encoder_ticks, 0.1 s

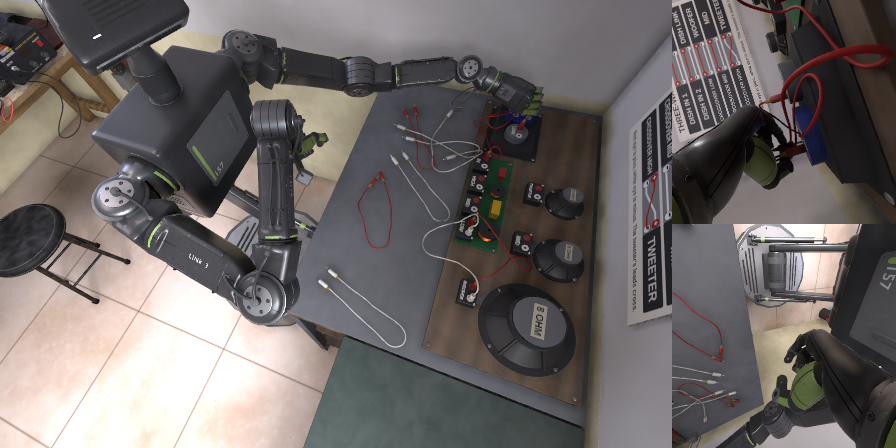R joints 79 12 -56 122 97 -93 -115, 291 85 218, 32 76 -57, -68 -23 -70, 10, tips 17 29 106, 18 65 107, 6 44 74, -10 40 66, -21 39 60. L joints 58 31 -12 34 73 -28 -122, 763 506 90, 74 55 -38, -62 78 -7, 0, tips 17 -35 107, 19 -55 108, 6 -45 64, -10 -42 57, -21 -42 52. Torso joints 302. Base. Camera 567 -359 807, -24 40 -88, 93 36 -9
2945,2187,1408,3442,3152,992,741,10,17,29,106,18,65,107,6,44,74,-10,40,66,-21,39,60,2709,2403,1909,2440,2881,1730,664,0,17,-35,107,19,-55,108,6,-45,64,-10,-42,57,-21,-42,52,302,0,0,2048

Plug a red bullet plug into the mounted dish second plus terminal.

2945,2186,1408,3440,3152,992,740,11,17,29,106,18,66,107,6,44,74,-10,40,66,-21,39,60,2710,2401,1910,2435,2884,1731,657,1,18,-41,103,20,-47,104,6,-45,63,-11,-43,56,-21,-42,51,302,0,0,2048
